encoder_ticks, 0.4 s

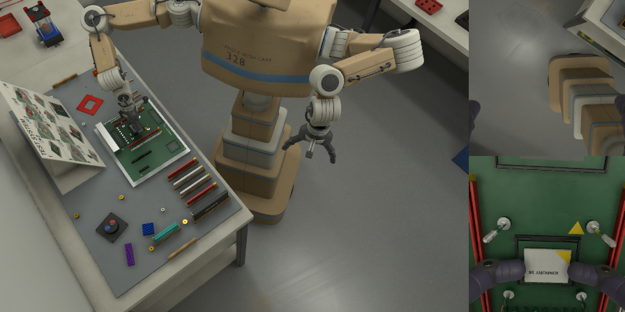R joints 81 72 -111 110 -61 -14 70, 284 -441 39, 3 -1 -100, 57 82 1, 35, tips 0 -26 130, 0 26 130. L joints 143 28 -124 105 -73 42 -111, 369 254 360, 0 0 -100, 0 -100 0, 126, tips 0 75 146, 0 -74 147. Torso joints 556. Base. Camera 963 215 1388, -44 -15 -88, -31 95 0
2970,2868,785,3304,1355,1884,2846,35,0,-26,130,0,26,130,3677,2363,633,3242,1219,2525,790,126,0,75,146,0,-74,147,556,0,0,2048

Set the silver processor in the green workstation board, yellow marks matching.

2970,2868,785,3304,1355,1885,2846,45,0,-31,130,0,30,131,3677,2363,633,3242,1219,2525,790,126,0,75,146,0,-74,147,556,0,0,2048
